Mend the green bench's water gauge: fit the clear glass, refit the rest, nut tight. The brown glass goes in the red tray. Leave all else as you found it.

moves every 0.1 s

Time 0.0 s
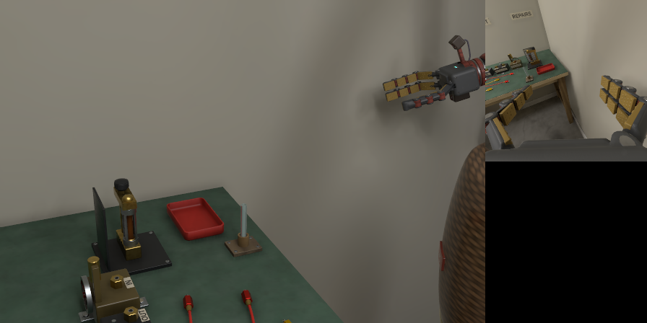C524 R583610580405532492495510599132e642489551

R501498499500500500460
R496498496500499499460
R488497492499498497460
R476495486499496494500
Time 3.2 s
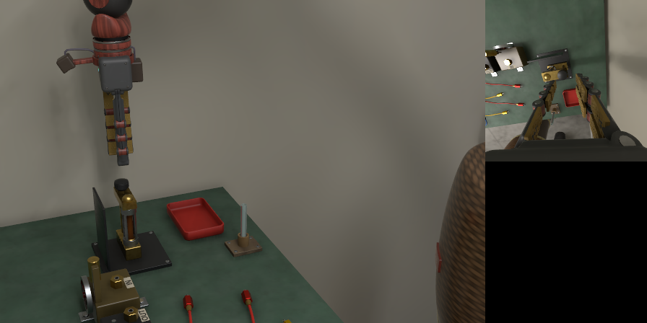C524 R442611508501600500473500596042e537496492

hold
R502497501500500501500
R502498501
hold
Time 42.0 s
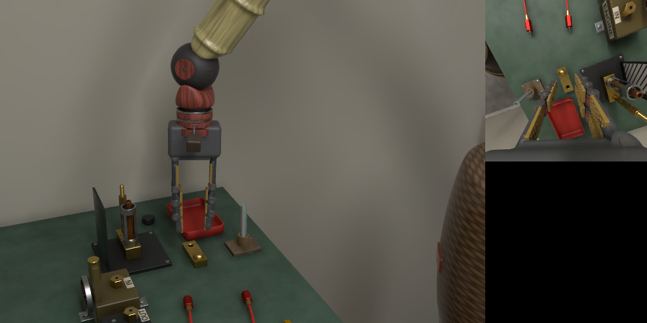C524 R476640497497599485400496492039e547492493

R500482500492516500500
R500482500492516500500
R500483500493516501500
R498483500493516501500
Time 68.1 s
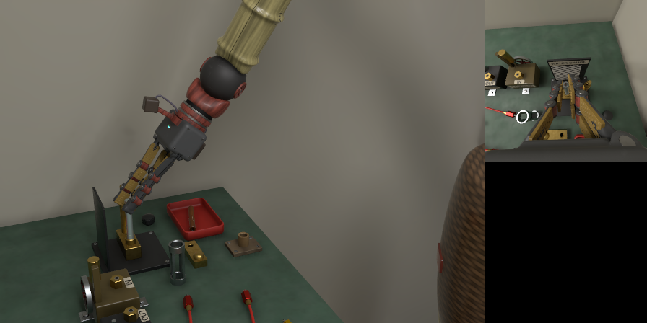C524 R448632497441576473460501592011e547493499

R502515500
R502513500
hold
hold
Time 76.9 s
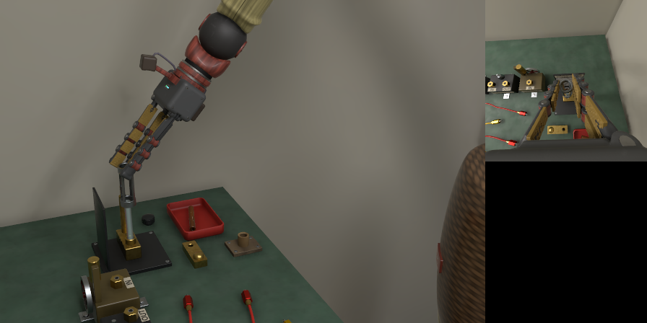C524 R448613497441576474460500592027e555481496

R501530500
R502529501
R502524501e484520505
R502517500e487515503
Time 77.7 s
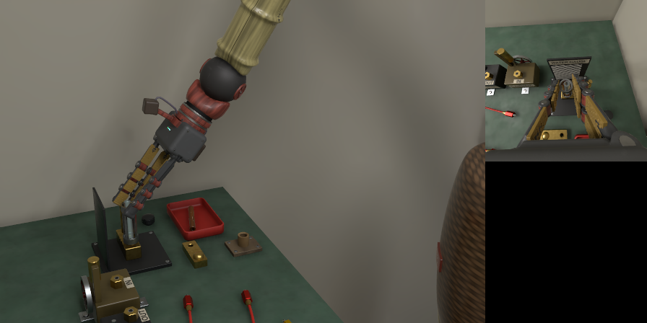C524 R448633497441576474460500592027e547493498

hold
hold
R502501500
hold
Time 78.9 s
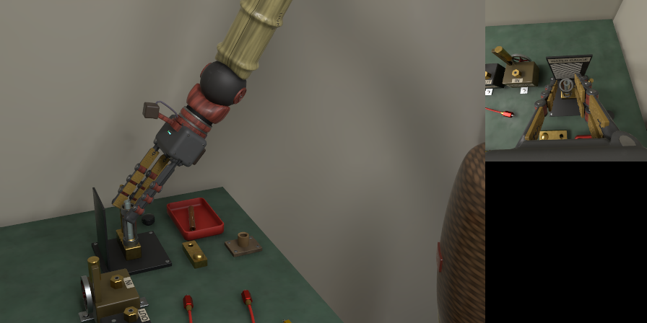C524 R448634497441576474460500592037e546494499

hold
R501489500
R502478500
R504472501500498500500
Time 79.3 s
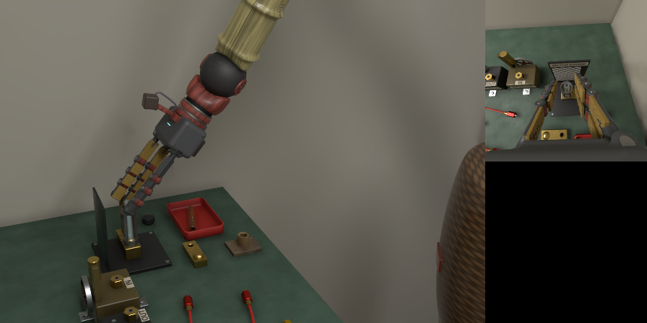C524 R448629496441576474460500592037e548491498

R507476500501495499504
R509486500503491497500
R513497500505487495500
R516503501506484495500
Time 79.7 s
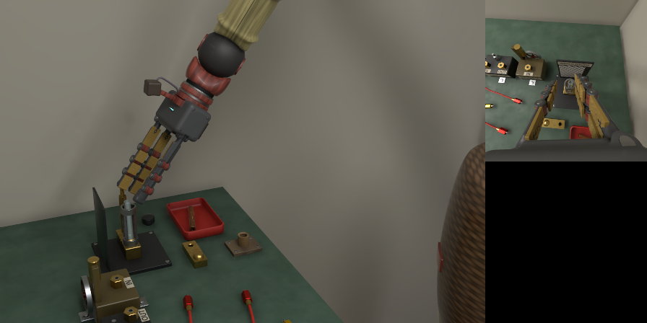C524 R452624496449581470446497584039e550485499

R517503500506483495500
R518502500506483495500
R517501500506483496500
R518502500506483496500
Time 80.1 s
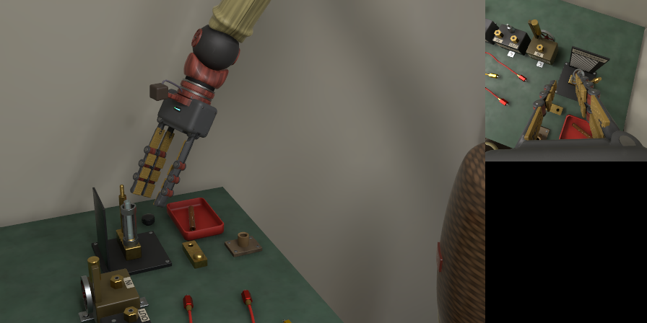C524 R459626496462586467426494567041e550485500

R517503500507483495500
R517503500507484495500
R516502500506484495500
R517502500506483495500
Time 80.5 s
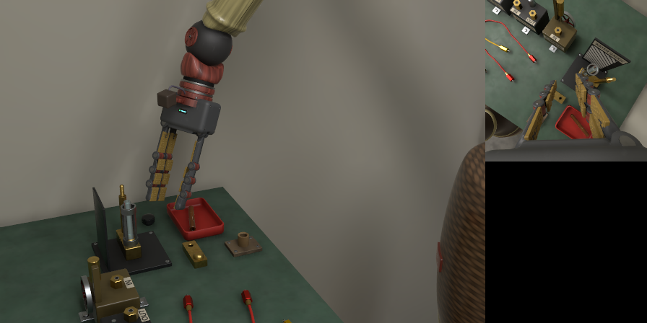C524 R465628496475591468413494550041e549484499

R517503501506483495500
R516503501507484495500
R515504501507484496500
R512505501507483497500
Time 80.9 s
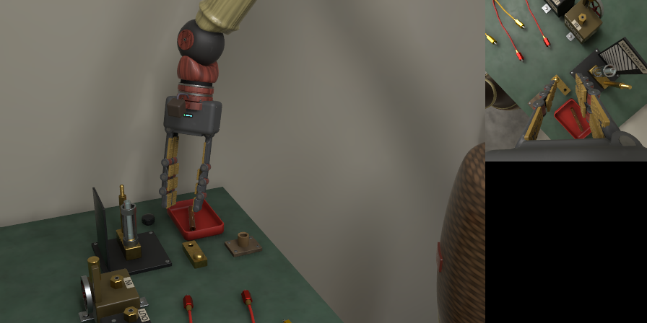C524 R472630497490596473403496523041e548485497

R511506500507483497500
R508507500507483498500
R506508501507483499500
R505510501507483500500
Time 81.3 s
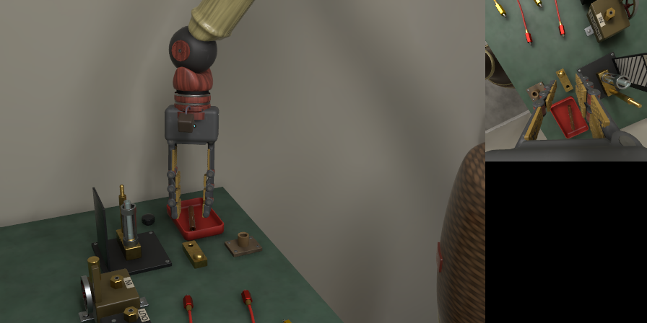C524 R475634497498598482400498497041e546487494

R504510501508483500500
R503511501508484501500
R502511501508484501500
R502511501507484501500
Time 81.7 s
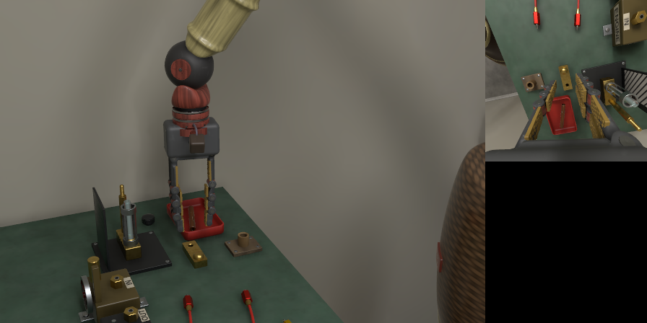C524 R476639497500600492403499476041e543489491

R501510501507485501500
R501512501505490501500
R501513501502495501500
R501508501501498501500
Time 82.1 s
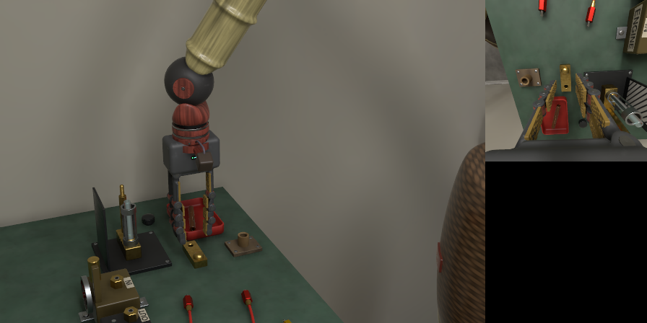C524 R476645497500600500408500460041e540492488

hold
R502497500500500500500
R502498500
R501500501
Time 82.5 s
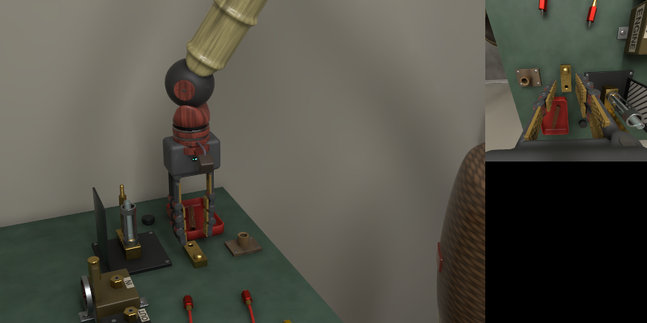C524 R476646497500600500408500460041e540493488

R501506501
R501512501
R501516501
R501516501500500500478
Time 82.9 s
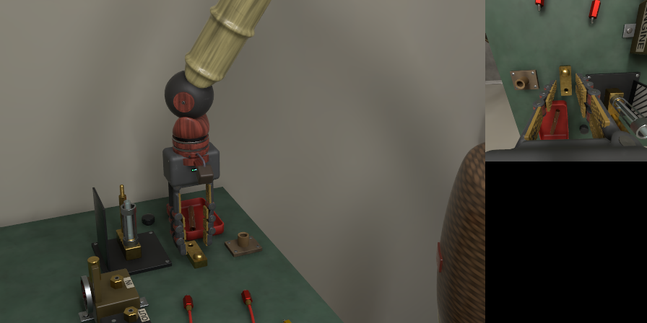C524 R476652497500600500408500460041e538496488

R502513500
R502509500
R502504501
R501500501
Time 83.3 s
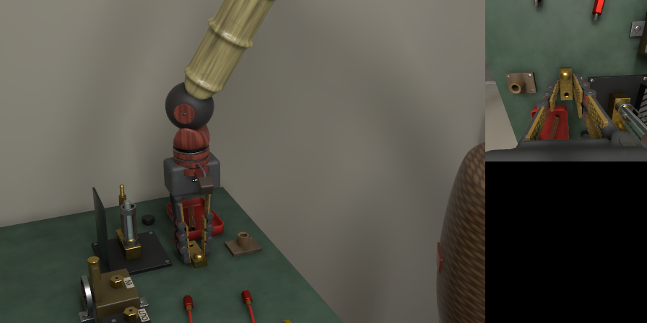C524 R476656497500600500408500460027e536500489

hold
hold
hold
R501498500500500500492
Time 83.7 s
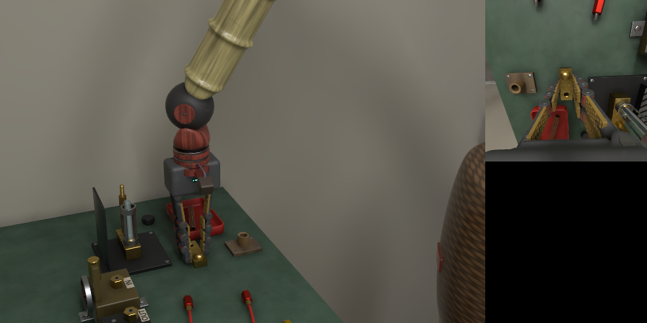C524 R476656497500600500408500460026e536500489

hold
hold
R501489501
R501478501
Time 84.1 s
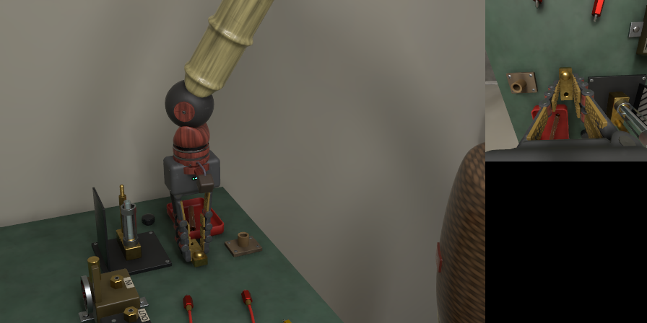C524 R476653497500600500408500460025e536499488

R501463501
R502453501
R500447501
R499447501
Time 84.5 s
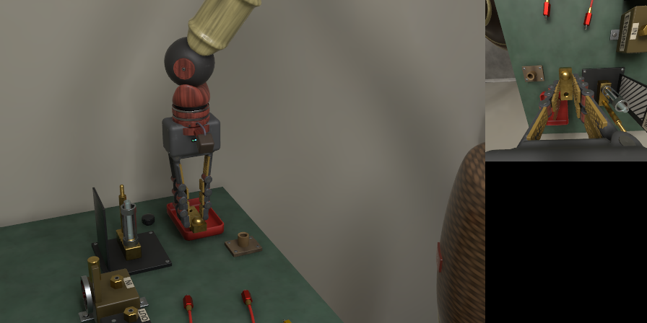C524 R476634497500600500408500460025e545487487

R493453502
R483459503
R470470505
R460481506
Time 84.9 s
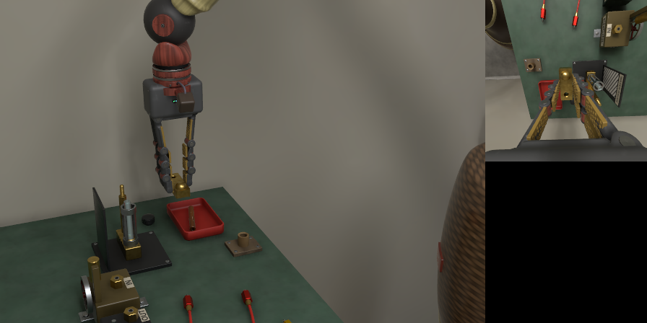C524 R466619499501600500408501460025e548482487

R454489507
R454494507
R462496506
R472497504500500502500
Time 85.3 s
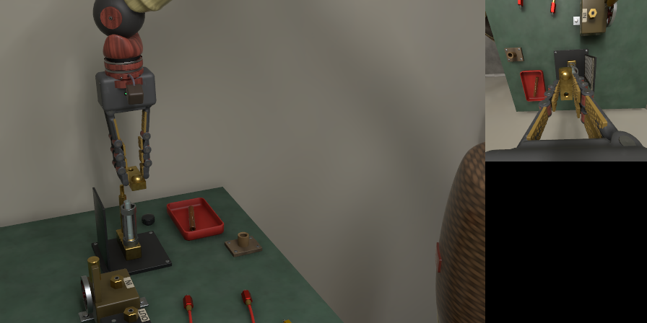C524 R448618501501600500408501460025e539493488

R485501503
R495505502
R500504501
hold
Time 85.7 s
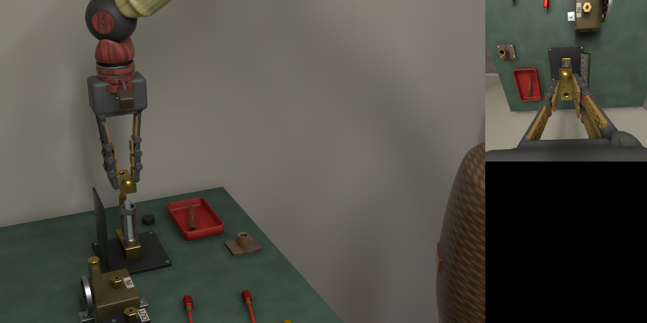C524 R445620501500600500408500460025e536497489

hold
hold
R500502500
R499506500500499500500
R499507500
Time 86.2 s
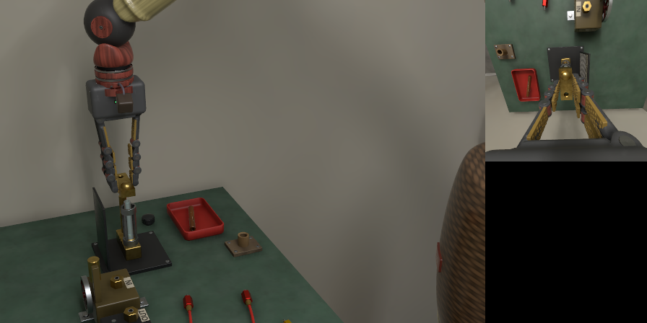C524 R444622501500600500409500459025e535498488

R500506500
R501507501
R501511501
R501514502
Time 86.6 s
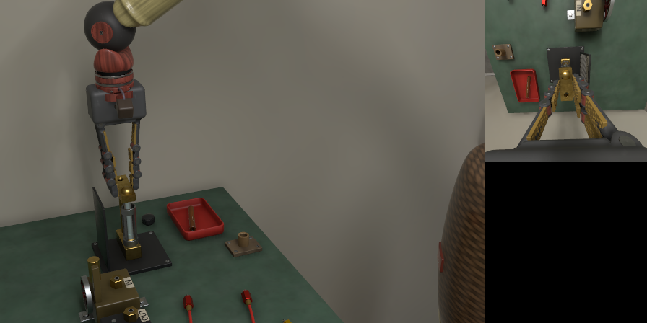C524 R444624501500600501409500459026e534500488

R500516502
R500513502
R500510501
hold
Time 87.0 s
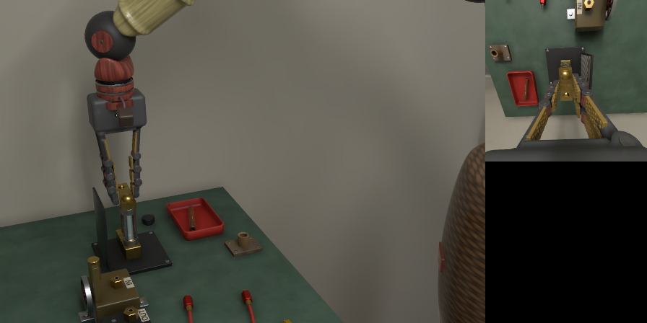C524 R444628501501600499409500459026e532503489

hold
R500506501
hold
R500506501501500501511
R500503501
R500500501
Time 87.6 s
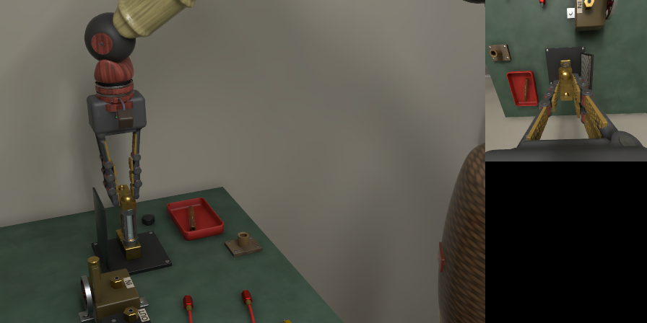C524 R444628501501600499408500460025e532504489

R501498501
hold
hold
hold
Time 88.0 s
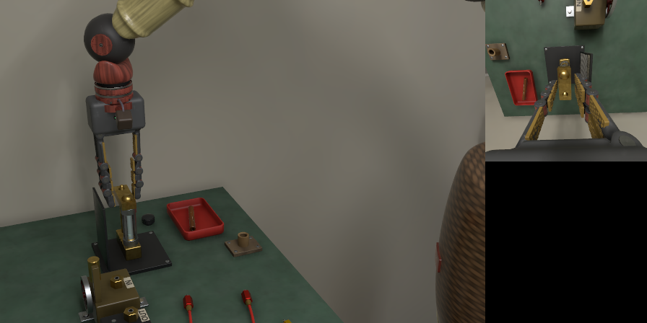C524 R444628501500600500409500459037e533502489

hold
hold
hold
hold
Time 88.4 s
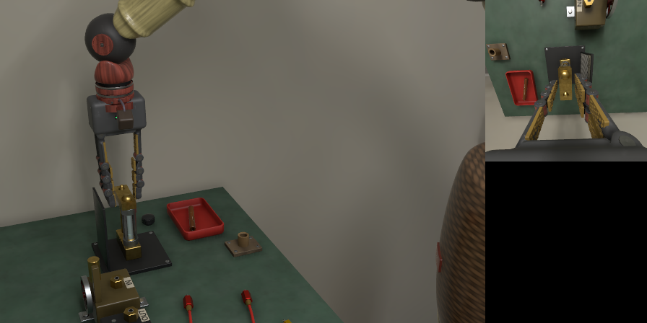C524 R444628501500600500409500459037e533502489

R502488500
R502478501500499500500
R502474504500498500500
R503479508499496500503
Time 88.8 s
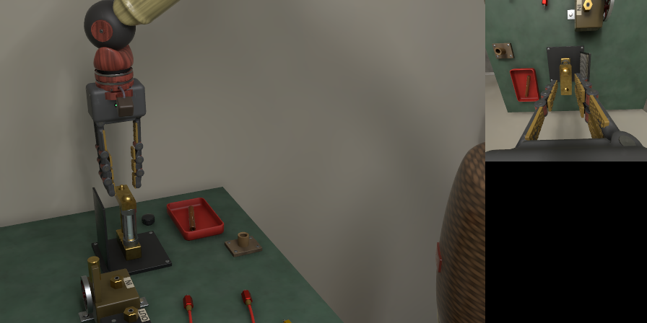C524 R444622501500600500409500458037e535498489

R504488517499491500500
R505497525500486500500
R507501530500483500500
R508501530500482500500
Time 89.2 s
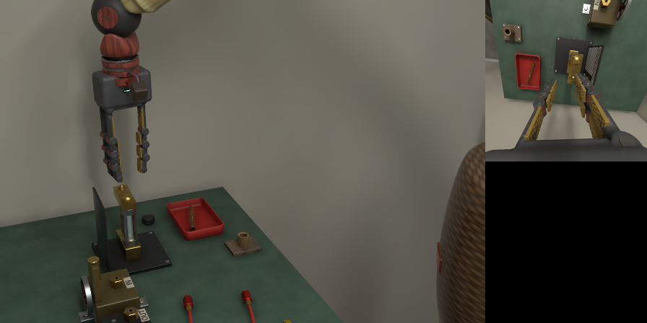C524 R446620511500600500419500442040e536498493

R508501530500482500500
R508503528500482500500
R507507525500482500500
R506511521500482501500
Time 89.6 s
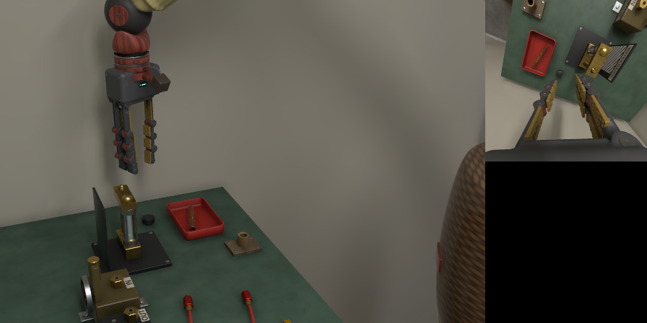C524 R448622523500600500437500422040e537499500

R505515516500482501500
R504519512500482500500
R503523508501482500500
R502526504501482500500
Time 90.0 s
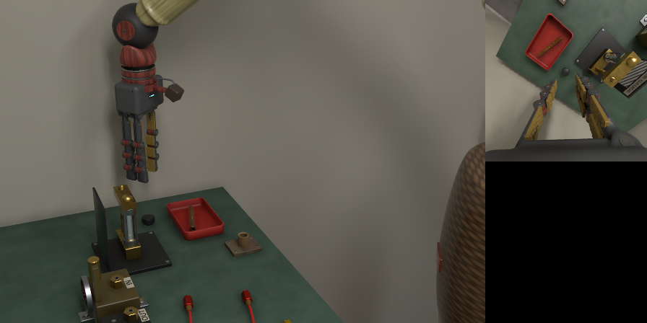C524 R450630528500600500461500408040e535504503

R502528501500482500500
R501528500500483501500
R501523499500487501500
R501514499500491501500
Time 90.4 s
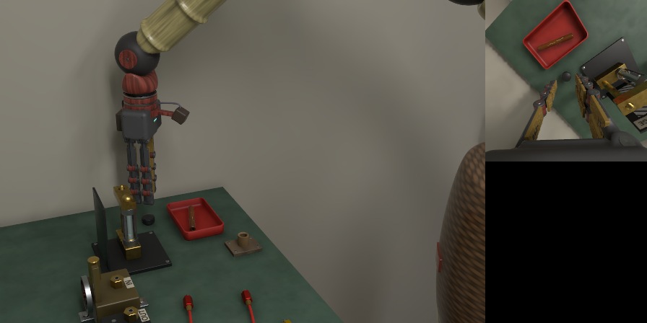C524 R450643529500600500484500401040e532511504

R501505500500495500500
hold
R501498500
hold
R502499500
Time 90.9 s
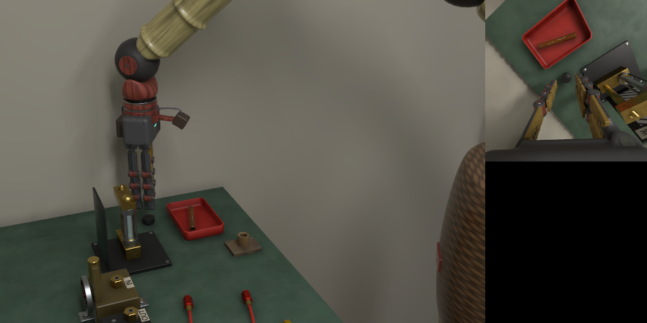C524 R450645529500600500488500401040e531512504

R501505500
R501512500
R502517500
R502517500500500501478
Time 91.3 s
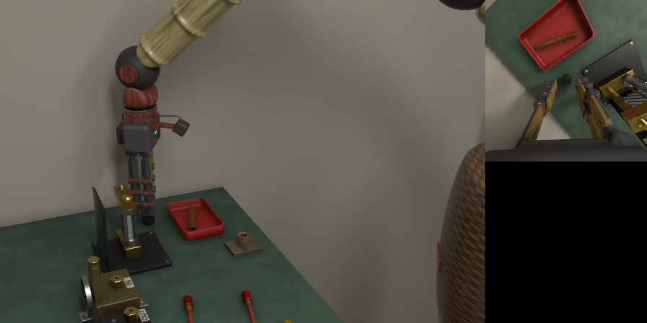C524 R450650529500600500488500401040e530516505

R502513500
R502508500
R502503500
hold
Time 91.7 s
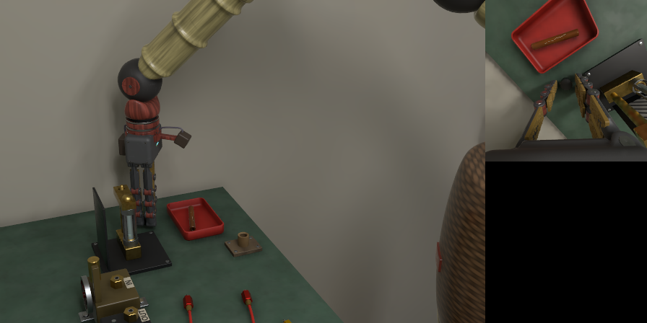C524 R450655529500600500488500401036e529518505

R501498500
hold
hold
hold
